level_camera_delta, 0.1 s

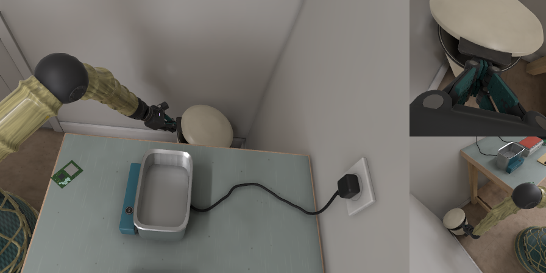R -16 1184 733, 70 71 9, 10 2 -99, 0. Camera 1589, 8 86 50, 100 -10 0

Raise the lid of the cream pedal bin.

R522454501502499500500
